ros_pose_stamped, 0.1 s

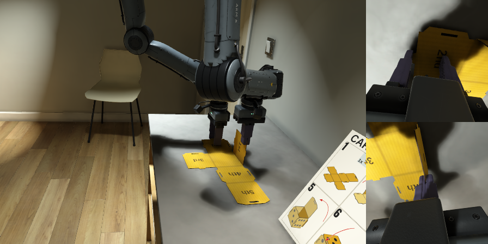R 300 -162 94, 0 0 -100, 93 -38 0, 1. L 315 6 22, -1 -3 -100, -38 -92 4, 51. Base. Camera -454 -817 551, 55 74 -39, 82 -57 7
right_pose: {position: {x: 0.2998, y: -0.1621, z: 0.0940}, orientation: {x: 0.830, y: 0.557, z: -0.001, w: 0.001}}
right_gripper: {position: 0.0008}
left_pose: {position: {x: 0.3151, y: 0.0064, z: 0.0218}, orientation: {x: 0.980, y: -0.196, z: -0.003, w: 0.018}}
left_gripper: {position: 0.0508}
base: {forward: 0.0000, left: 0.0000, turn_left: 0.000}

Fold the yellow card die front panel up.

right_pose: {position: {x: 0.2990, y: -0.1622, z: 0.0900}, orientation: {x: 0.831, y: 0.556, z: -0.001, w: 0.001}}
right_gripper: {position: 0.0000}
left_pose: {position: {x: 0.3117, y: 0.0006, z: 0.0397}, orientation: {x: 0.980, y: -0.197, z: -0.004, w: 0.022}}
left_gripper: {position: 0.0501}
